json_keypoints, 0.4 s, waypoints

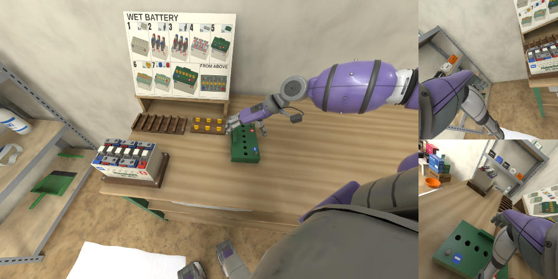R 370 -323 931, 0 0 -100, 54 84 0, 96, tips 15 -24 116, 21 118 117, 4 118 118, -12 119 114. L 331 398 1095, 0 0 -100, -100 0 0, 96, tips 15 12 123, 21 -106 124, 4 -106 125, -13 -107 122. Base. Head -27 53. Camera 121 -34 1371, 53 -28 -80, -46 -89 0
{"right": {"points": [369.9, -323.6, 1051.3, 338.5, -372.2, 931.2, 401.3, -274.6, 931.3], "thumb": [14.8, -24.1, 116.2], "index": [21.1, 117.8, 116.7], "middle": [4.0, 118.4, 118.1], "ring": [-12.4, 118.8, 114.2]}, "left": {"points": [330.4, 398.3, 1215.5, 272.7, 398.0, 1095.3, 388.7, 398.1, 1095.6], "thumb": [15.1, 12.0, 123.1], "index": [21.1, -105.7, 124.2], "middle": [4.0, -106.2, 125.3], "ring": [-12.5, -106.9, 121.5]}, "base": [0.0, 0.0, 0.000], "head": [-0.480, 0.931]}

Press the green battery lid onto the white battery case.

{"right": {"points": [369.4, -328.9, 1040.3, 339.2, -378.3, 920.2, 399.5, -279.2, 920.3], "thumb": [14.9, -24.3, 115.5], "index": [21.1, 117.0, 116.7], "middle": [4.0, 119.0, 117.9]}, "left": {"points": [330.6, 398.4, 1215.3, 272.9, 398.2, 1095.2, 388.9, 398.3, 1095.4]}, "head": [-0.479, 0.930]}
